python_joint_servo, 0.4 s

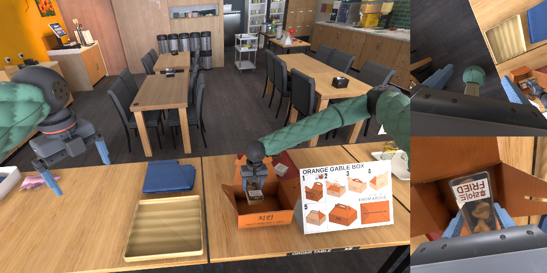R joints 83 78 -107 119 76 -70 96, 588 -466 179, 0 0 -100, 78 62 0, 65. L joints 107 33 -91 94 105 -97 62, 799 78 596, 0 0 -100, 0 -100 0, 110. Torso joints 830. Base. Camera 327 205 930, 51 -66 -55, -81 -58 -6
right.servo_j([1.453, 1.354, -1.869, 2.080, 1.331, -1.221, 1.669])
right.gripper.move(0.065)
left.servo_j([1.867, 0.569, -1.583, 1.644, 1.825, -1.695, 1.090])
left.gripper.move(0.110)
torso.move(0.830)
base.move(0.000, 0.000, 0.000)

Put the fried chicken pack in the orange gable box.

right.servo_j([1.372, 1.314, -1.886, 2.030, 1.275, -1.141, 1.685])
right.gripper.move(0.063)
